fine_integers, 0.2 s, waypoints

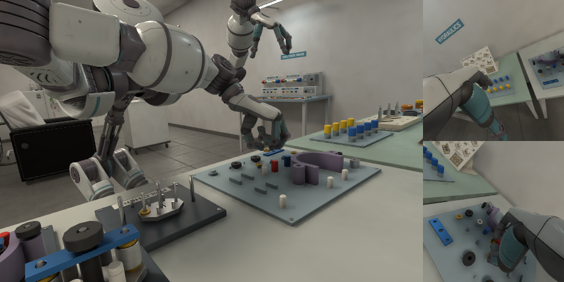R 689 -47 47, 6 1 -100, 100 7 6, 2, tips 24 41 133, 27 73 136, 9 54 82. L 539 380 347, 0 0 -100, -100 0 0, 119, tips 22 14 152, 30 -130 154, 6 -130 154. Camera 941 -677 241, -55 80 -23, 83 55 -7
68926,-4721,4711,21187,22712,742,200,2441,4135,13293,2701,7330,13558,875,5419,8156,53889,37973,34709,-22205,22207,-24,11900,2151,1364,15191,2991,-12961,15359,582,-13012,15448

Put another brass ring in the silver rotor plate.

67399,-11085,5284,22131,21729,670,0,2520,4695,13068,2792,6776,13291,874,5413,8019,53896,38001,34713,-22206,22196,0,11900,2151,1364,15191,2991,-12959,15360,582,-13009,15449
